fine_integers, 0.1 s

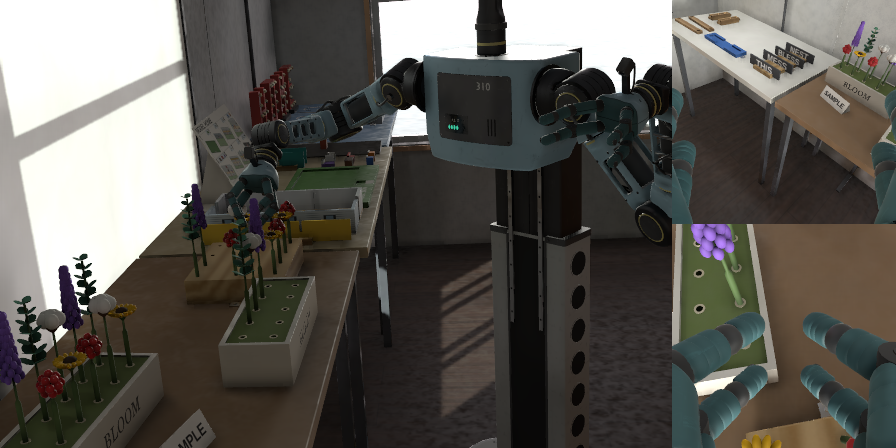R 494 -313 215, 67 41 -62, 52 -85 0, 21, tips 19 -18 130, 19 19 131, -19 19 131, -19 -19 131. L 376 428 437, 96 -14 -23, -11 -99 13, 112, tips 19 66 131, 19 -66 131, -19 -66 131, -19 66 131. Base. Camera 1568 1211 752, -63 -72 -29, -74 67 -8
49373,-31259,21457,-25371,-7180,-12201,2087,1917,-1836,13048,1857,1870,13099,-1857,1861,13132,-1857,-1875,13127,37569,42774,43677,23362,-134,18328,11170,1857,6612,13103,1857,-6615,13100,-1857,-6615,13100,-1857,6615,13100,0,0,0

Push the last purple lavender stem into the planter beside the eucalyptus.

47062,-36254,25047,-25390,-7184,-12191,2075,1927,-1822,13031,1857,1881,13094,-1857,1858,13159,-1857,-1871,13148,37604,42803,43651,23369,-133,18335,11170,1857,6612,13103,1857,-6616,13100,-1857,-6616,13100,-1857,6616,13100,2,7,1
